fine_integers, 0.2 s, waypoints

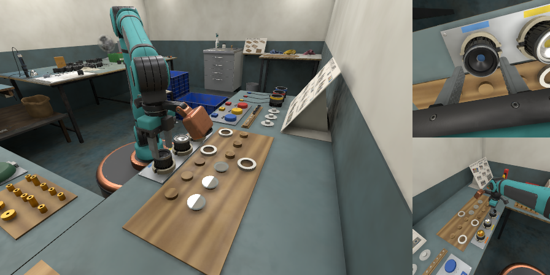R 376 -514 72, 0 0 -100, 32 95 0, 55. Camera 586 -986 391, -13 86 -49, 99 14 -2
37595,-51442,7229,5153,30973,-48,5523

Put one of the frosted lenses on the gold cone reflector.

42219,-53343,8402,5145,30981,-38,5523
